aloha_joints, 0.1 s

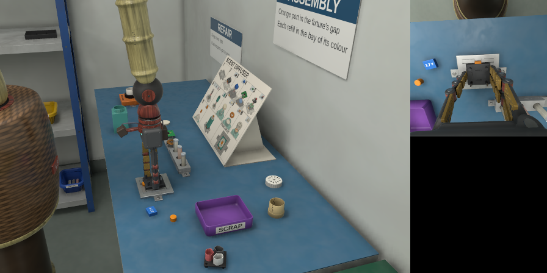R joints -6 32 39 102 2 6 -6, 465 47 35, 0 0 -100, -19 98 0, 59. Torso joints 365. Base. Camera 505 -951 670, 10 89 -45, 99 -11 1
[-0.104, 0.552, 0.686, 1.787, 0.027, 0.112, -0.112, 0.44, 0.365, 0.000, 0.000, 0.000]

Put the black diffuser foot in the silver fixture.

[-0.104, 0.551, 0.686, 1.788, 0.023, 0.110, -0.107, 0.52, 0.365, 0.000, 0.000, 0.000]
